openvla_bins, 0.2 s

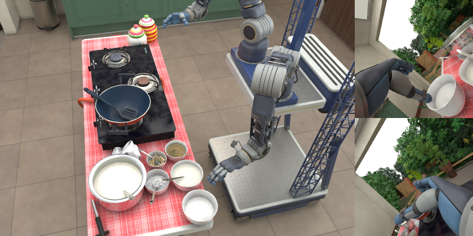R -8 -437 1511, -5 66 -75, -100 -6 1, 81, tips 13 -10 103, 18 89 104, 3 90 105, -11 90 102. L 150 234 1266, -53 79 29, 61 12 78, 74, tips 13 4 105, 18 -82 106, 3 -83 105, -10 -83 102. Camera 1247, 1 -69 -73

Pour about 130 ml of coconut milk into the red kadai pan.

128 128 128 128 128 128 255 128 128 128 128 128 128 128 128 128 128 128 128 127 140 138 133 133 124 172 128 123 128 128 133 128 128 133 128 128 133 128
